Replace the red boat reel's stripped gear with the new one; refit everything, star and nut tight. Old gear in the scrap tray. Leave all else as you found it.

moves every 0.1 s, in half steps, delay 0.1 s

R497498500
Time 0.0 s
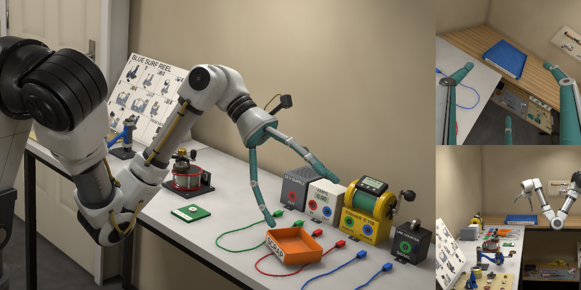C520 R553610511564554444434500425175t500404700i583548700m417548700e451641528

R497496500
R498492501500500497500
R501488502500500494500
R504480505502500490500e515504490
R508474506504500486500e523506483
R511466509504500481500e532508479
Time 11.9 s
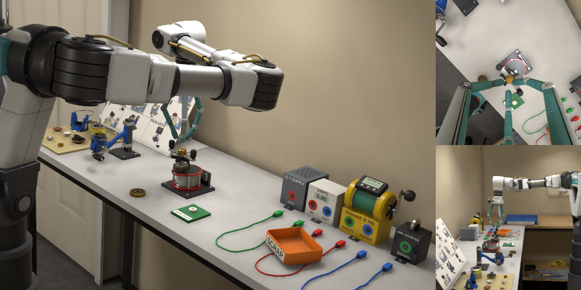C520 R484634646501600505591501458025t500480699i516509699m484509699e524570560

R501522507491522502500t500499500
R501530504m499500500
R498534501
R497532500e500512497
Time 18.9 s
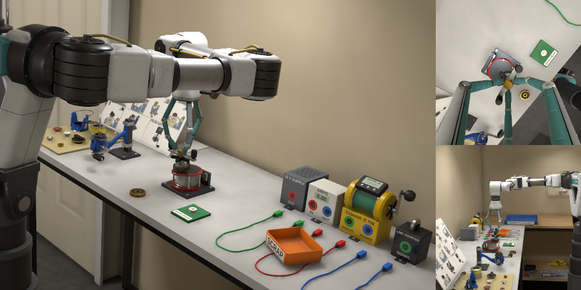C520 R485642646500600501425500433028t500480699i518510700m482510699e523566562

R497498500500638500500
R497496500500638500500
R497496500500638500500
R497498500500638500500e500504500
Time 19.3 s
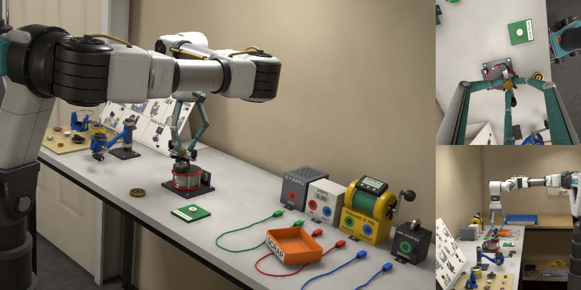C520 R485642646500600500400500505028t500480699i518510700m482510699e523567562

R499498498500638500500
R497498500500638500500
R497498500500638500500
R497498500498638501500e498508501
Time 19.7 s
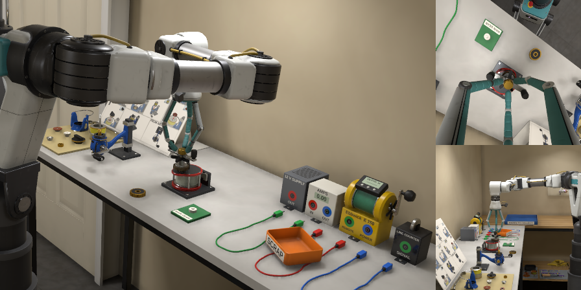C520 R485642646500600501432500574028t500480699i518510700m482510699e523567562

R496498498498638501500
R496496498500638500500
R496498498500638500500e502504496
R497498500500638500500
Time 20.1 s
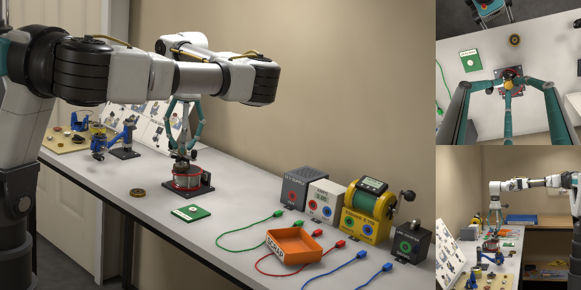C520 R485642646500600500504500600028t500480699i518510700m482510699e523569563

R499498498500638500500
R499498498500638500500
R499500498500638500500e502508496
R497500500500638500500
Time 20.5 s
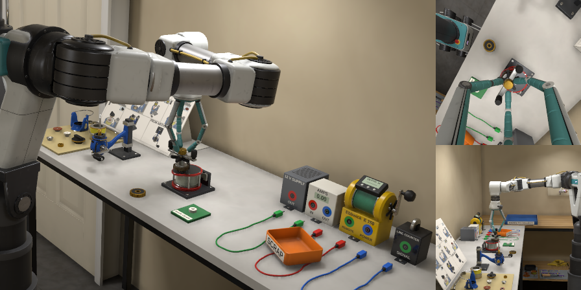C520 R485642646500600500573500569028t500480699i518510700m482510699e523570562

R497500500500638500500
R497502500500638500500
R497502500500638500500e500510497
R497502500500630500500
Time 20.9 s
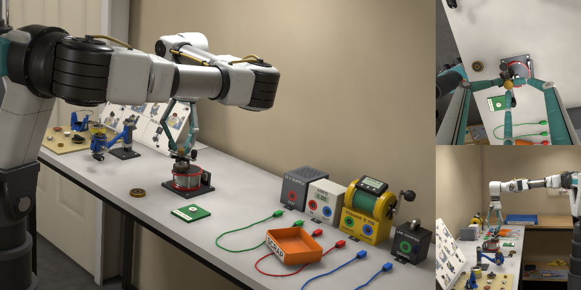C520 R485642646500600500600500498028t500480699i518510700m482510699e523572562

R496502498500594500500
R496500498500554500500
hold
hold
